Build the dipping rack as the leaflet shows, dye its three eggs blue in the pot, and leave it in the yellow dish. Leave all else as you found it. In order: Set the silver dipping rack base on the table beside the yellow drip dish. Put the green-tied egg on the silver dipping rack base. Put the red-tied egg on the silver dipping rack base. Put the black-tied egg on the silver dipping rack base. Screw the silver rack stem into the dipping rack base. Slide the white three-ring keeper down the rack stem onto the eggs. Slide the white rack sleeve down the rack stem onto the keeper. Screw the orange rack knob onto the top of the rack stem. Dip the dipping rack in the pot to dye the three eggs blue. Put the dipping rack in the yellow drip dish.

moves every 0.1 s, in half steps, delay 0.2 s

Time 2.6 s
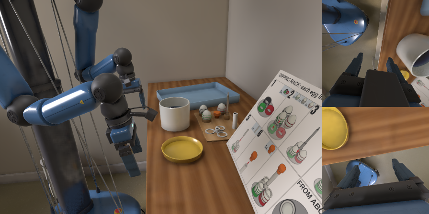C523 R473595375519598502504501400094e389558400 L464592464512599494599488494064e395558516

L581474426504526485500
L584474427504528485500
L585472431504528485500
L590472436503530483500
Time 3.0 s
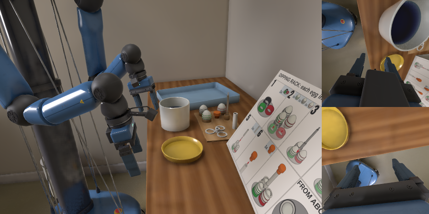C523 R473595376519598502504501400094e389558400 L481586448522597495594478475058e416565502

L592472441505532482500
L594472447505532482500
L597472452505532482500
L597472461504532480500
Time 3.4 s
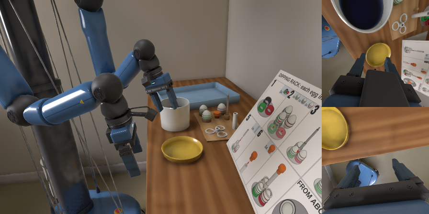C523 R473595376519598502504501400094e389558400 L501580433532595492582469453058e431566487

L595474468505534482500
L589476480510534487500
L585478488515532489500
L582482496516532491500
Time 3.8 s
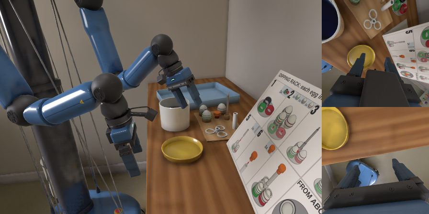C523 R473595376519598502504501400094e389558400 L522574425540591488563462432058e444563477

L580482502516532493500
L578482509518532492500
L579482515518534492500
L578484522518534492500
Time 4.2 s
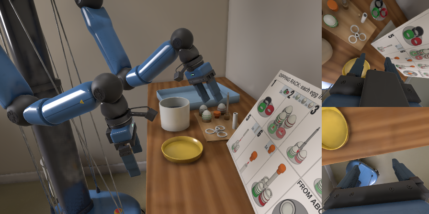C523 R473595376519598502504501400094e389558400 L540570424543590489542469415058e456558471

L578486528518532492500
L583488538518532492500
L585490543516532493500
L582498542516532493500
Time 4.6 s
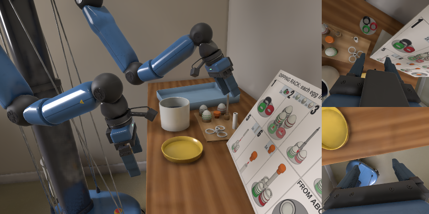C523 R473595376519598502504501400094e389558400 L558567430545589490518480404058e467552469

L579510539518532492500
L570524534518534492500
L561536529516532493500
L556558527511518495500
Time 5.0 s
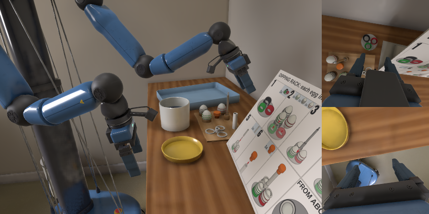C523 R473595376519598502504501400094e389558400 L576568439547588490492493401058e478546471

L552580527
L539596520
L525600513499500498500
L511588504
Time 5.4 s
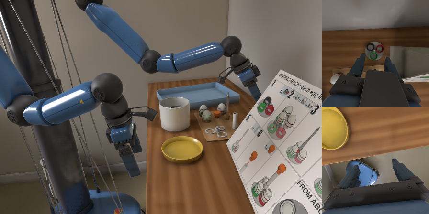C523 R473595376519598502504501400094e389558400 L589583445548587491481500402058e484542474

L503566501
L497540499
L497520499
L497508499
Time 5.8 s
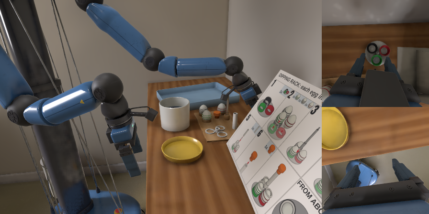C523 R473595376519598502504501400094e389558400 L591600446549587490480500402058e486540475

L500502500
hold
hold
L498508490
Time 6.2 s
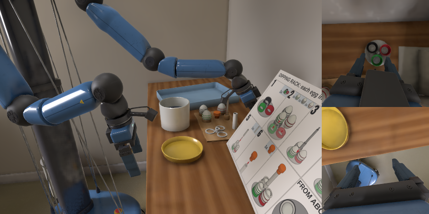C523 R473595376519598502504501400094e389558400 L591602446549587490480500402058e486539474

L498520481
L499534483500502500500
L499544492
L500540500
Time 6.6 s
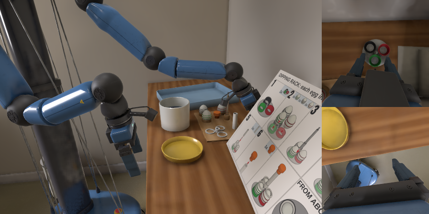C523 R473595376519598502504501400094e389558400 L591605444549587490480500402058e487538473

L501530502500500500481
L501518502
L498508501
hold
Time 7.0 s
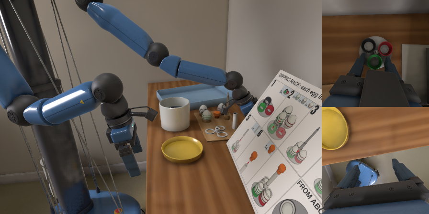C523 R473595376519598502504501400094e389558400 L591613443549587490480500402058e491534472

hold
hold
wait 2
L498484501
L498466501
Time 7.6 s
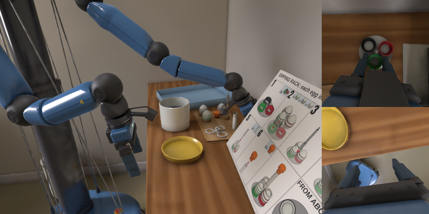C523 R473595376519598502504501400094e389558400 L591613443549587490480500402046e491534472

L499442498
L497420499
L491404500
L487398499
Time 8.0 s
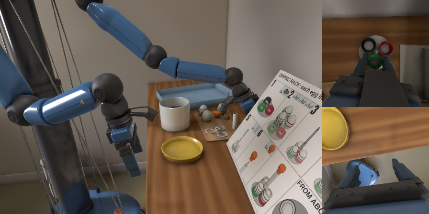C523 R473595376519598502504501400094e389558400 L591607443549587490480500402046e488537473

L479396498
L470400500
L455408498500502500500
L439420497500508500500
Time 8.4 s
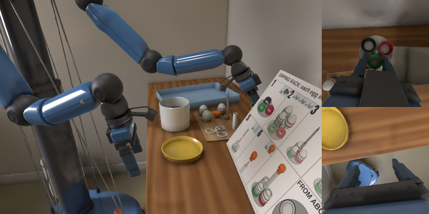C523 R473595376519598502504501400094e389558400 L588585443549587490480500402046e484542474

L419446495500520500500
L405472492500530500500
L398498487500534500500
L399518480500534500500
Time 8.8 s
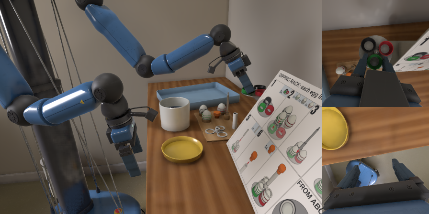C523 R473595376519598502504501400094e389558400 L575568442548587486473500404046e477548475

L406532466500532500500
L413540453501530502500
L423548440501528502500
L432550432498526501500
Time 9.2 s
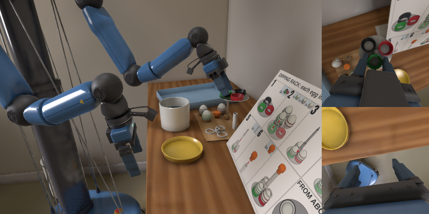C523 R473595376519598502504501400094e389558400 L553571438544586475450500413046e462557478

L442552425498522501500
L450554424500520500500
L457554423499520498500
L461554419497518499500
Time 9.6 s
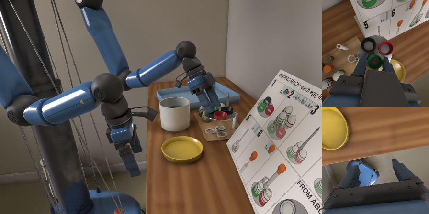C523 R473595376519598502504501400094e389558400 L538582423537587467434500425046e452561478

L467556416498516501500
L471556416500516500500
L477554418500514500500
L481548423500514500500
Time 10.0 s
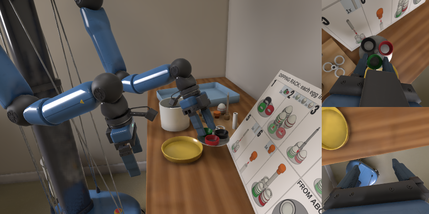C523 R473595376519598502504501400094e389558400 L530595406532587462424500435046e449561475

L485538437498510501500
L488528453497508499500
L494516472
L498508486500502500500
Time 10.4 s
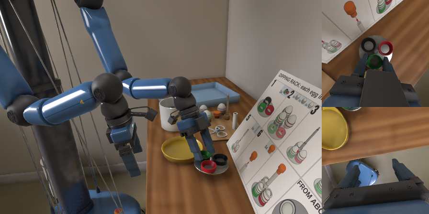C523 R473595375519598502504501400094e389558400 L525606389528587460418500442046e451559468

hold
L500498500
hold
hold
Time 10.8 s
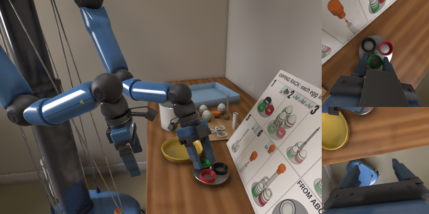C523 R473595376519598502504501400094e389558400 L524609385527587459417500444046e452558466

hold
hold
L500496500
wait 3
L498510501
L499522503499500498500
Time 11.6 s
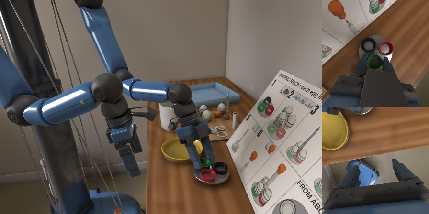C523 R473595376519598502504501400094e389558400 L524608385527587459417500444046e452558466

L499524503
L500518500500500500510
L500508500500500500506
hold
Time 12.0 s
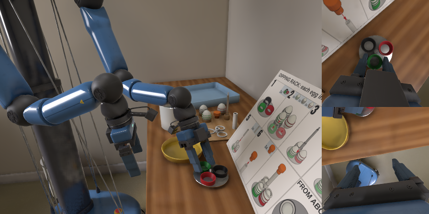C523 R473595376519598502504501400094e389558400 L524612385528587459417500444046e452558466

L498500501
hold
hold
hold
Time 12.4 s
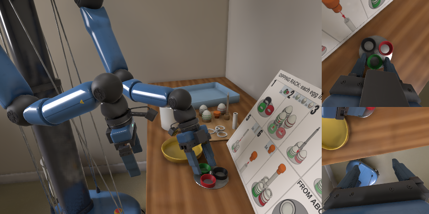C523 R473595376519598502504501400094e389558400 L524613385528587459417500444052e452558466

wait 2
L500484500
L501466502
L505448511498502501500
L511438526498504501504
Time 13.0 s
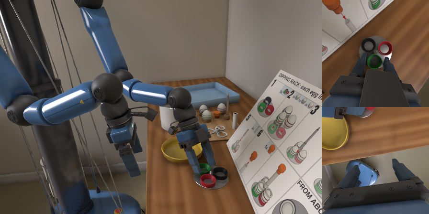C523 R473595376519598502504501400094e389558400 L524611385528587459417500444052e452558466

L524444553500508500500
L533456577500510500500
L536466589500508500500
L536470591500508500500
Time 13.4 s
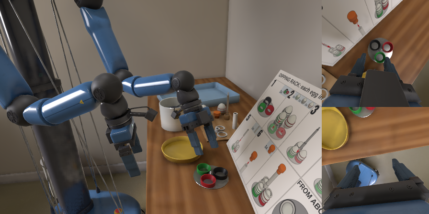C523 R473595375519598502504501400094e389558400 L528599394526586457415500448056e452559469

L533476593501510502500
L529480594501510502500
L526484598500510500500
L523488599500510500500
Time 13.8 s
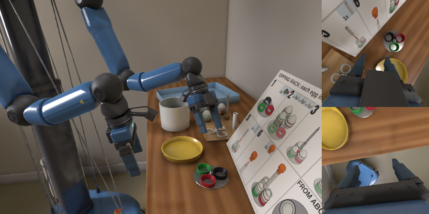C523 R473595376519598502504501400094e389558400 L536593414522586455411499454056e454560476

L518494599500512500500
L516500600500514500500
L513504602502514499500
L511508603502512499500
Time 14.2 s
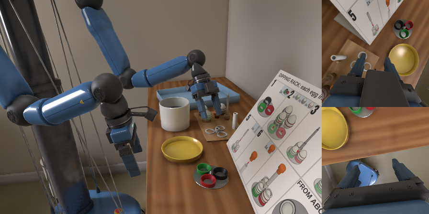C523 R473595376519598502504501400094e389558400 L540591436518586453407499462056e455560484

L507512598502512499500
L505514590500512500500
L503514575500510500500
L501512556502508499500
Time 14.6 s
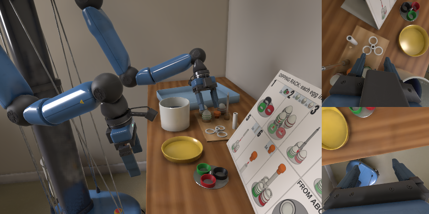C523 R473595376519598502504501400094e389558400 L542593458514586451404500472056e456560490

L499506533
L498502516
L499502507500500500500
hold
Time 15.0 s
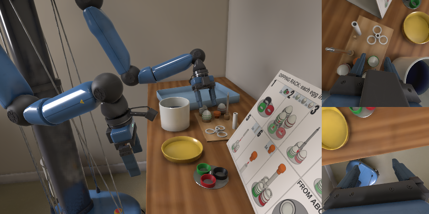C523 R473595376519598502504501400094e389558400 L543595468512586451403500476056e457560494

hold
hold
L502514499
L502530499502500499500
L500542500
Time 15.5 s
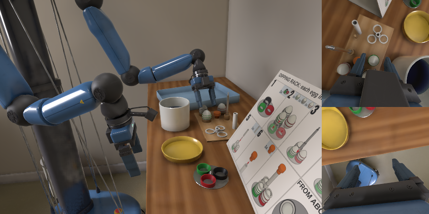C523 R473595376519598502504501400094e389558400 L543595469512586451403500476056e457560494

L498548501
L498542501
L500530500500500500497
L500518500500500500496
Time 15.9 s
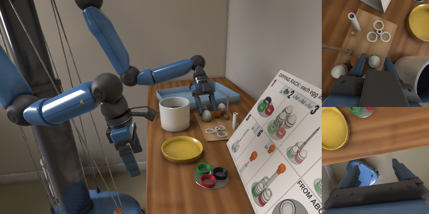C523 R473595376519598502504501400094e389558400 L543604469512587451403500477056e456561494

L500508500
L500502500
L500500500500500500497
hold
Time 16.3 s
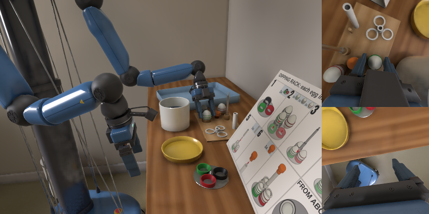C523 R473595376519598502504501400094e389558400 L543609469512587451403500477052e456561494

L500498500500500500497
hold
L500500500500500500497
hold
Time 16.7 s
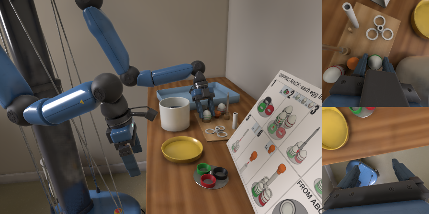C523 R473595376519598502504501400094e389558400 L543609469512587451403500477046e456561494

L500500500500500500497
hold
L498496501
L498484501
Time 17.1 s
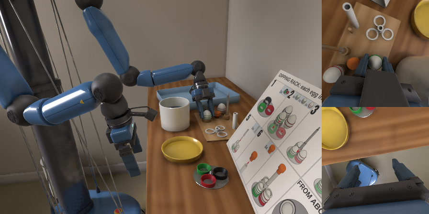C523 R473595376519598502504501400094e389558400 L543609469512587451403500477041e456561494

L499468498
L498452486500494500500
L493442466500490500500
L486450439500486500500
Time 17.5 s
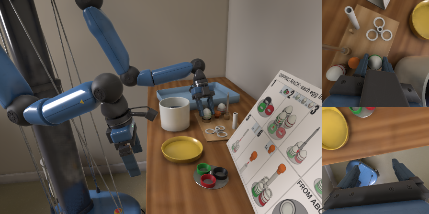C523 R473595376519598502504501400094e389558400 L543605469512587451403500476041e456561494

L482462416500484500500
L480472406500484500500
L480476402500486500500
L478482402498486501500
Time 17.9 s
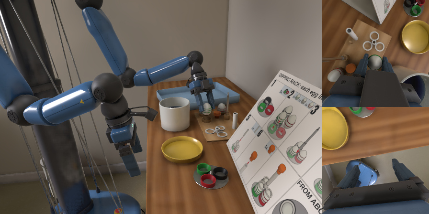C523 R473595376519598502504501400094e389558400 L540595456517587453406500467041e453562491

L478488402498484501500
L478492402500484500500
L478494402500484500500
L480500402500482500500
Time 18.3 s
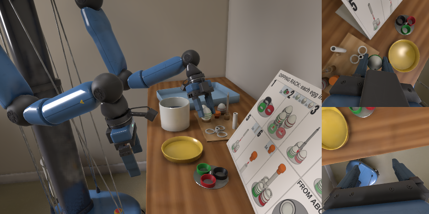C523 R473595376519598502504501400094e389558400 L536591435522587456410500456041e450562485

L480504402499482498500
L478508402497484499500
L477514405498484501500
L481518408500484500500
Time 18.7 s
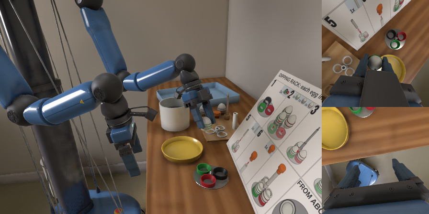C523 R473595376519598502504501400094e389558400 L531591413528587459417501444041e449561478

L481518414500484500500
L484516430500488500500
L488512448500492500500
L493508470498494501500
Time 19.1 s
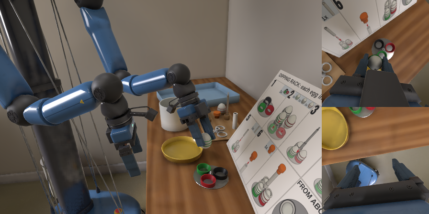C523 R473595376519598502504501400094e389558400 L527595393533587463425501434041e451559468

L496502486
L498500496
hold
hold
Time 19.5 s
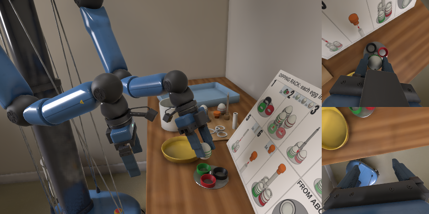C523 R473595375519598502504501400094e389558400 L525597385534587464428500431041e451557464

L499512503
L498526505
L498538505
L501542502
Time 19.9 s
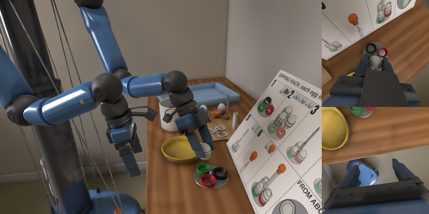C523 R473595376519598502504501400094e389558400 L525598385534587464428500431041e451557464

L500536500
L500526500
L500518500
L500512500499500498508
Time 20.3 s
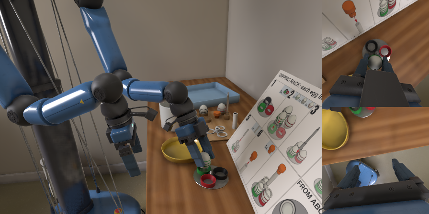C523 R473595376519598502504501400094e389558400 L525607385534587464428500431041e451558465

L500506500
L498502501
hold
hold
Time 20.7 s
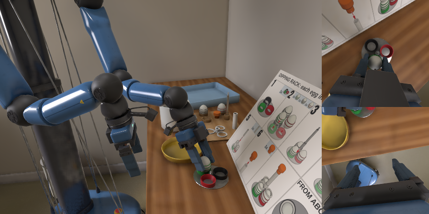C523 R473595376519598502504501400094e389558400 L525610385535586464428500431041e450558465

hold
hold
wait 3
L500482500
L501464502
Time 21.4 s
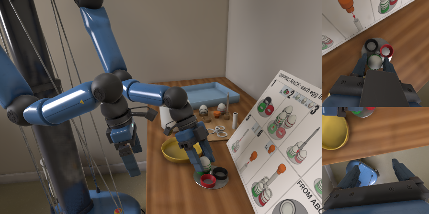C523 R473595376519598502504501400094e389558400 L525610385535586464428500431049e450558465

L502444504500496500500
L504432514500492500507
L518436545500486500500
L533452577503482501500
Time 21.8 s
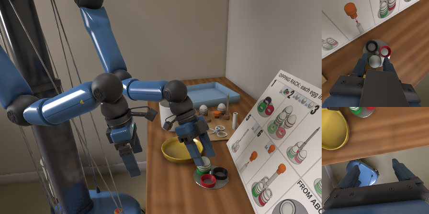C523 R473595376519598502504501400094e389558400 L525603386535587464428500430049e450558465

L538464595502480499500
L540470600500480500500
L540472600500480500500
L540470600500480500500
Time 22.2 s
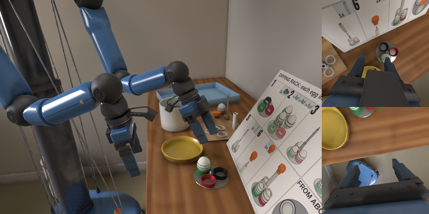C523 R473595376519598502504501400094e389558400 L531591400540587469438501422056e450559470

L540472600502478499500
L540474600502478499500
L540474600502478499500
L541474600502478499500
